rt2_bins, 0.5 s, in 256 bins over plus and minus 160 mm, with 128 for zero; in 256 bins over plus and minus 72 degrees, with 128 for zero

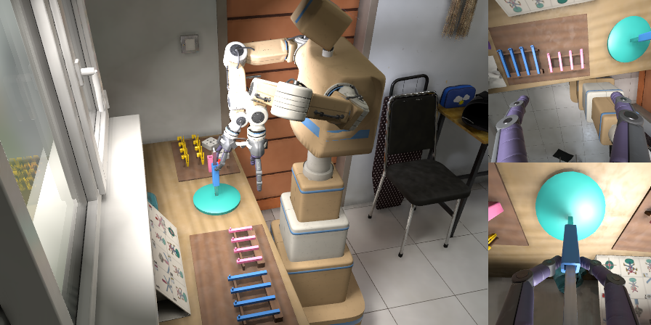R 426 -65 188, 43 6 -90, -13 99 1, 22, tips 0 -19 146, 0 20 147. L 305 240 351, 0 0 -100, 0 -100 0, 126, tips 0 75 146, 0 -74 147. Base. Camera 488 1362 1177, -10 -82 -57, -99 13 -1

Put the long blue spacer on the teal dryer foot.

0 128 128 86 128 128 128 240 128 128 128 128 128 128 128 128 128 128 128 128 0 128 128 128 128 128 128 128 128 128
